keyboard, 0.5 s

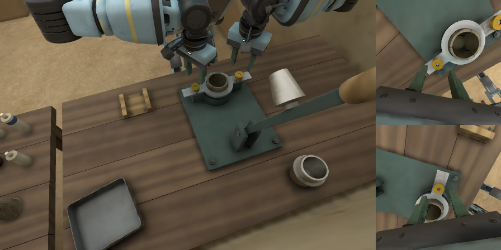R 6 473 437, 1 100 -1, -73 1 68, 46. L 160 479 488, 0 100 1, -85 0 53, 46. Base. Camera 602, -3 88 48, 100 4 0

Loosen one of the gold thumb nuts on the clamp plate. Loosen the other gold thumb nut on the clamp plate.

R> a1 f47 w1 L> d1 f40 w1
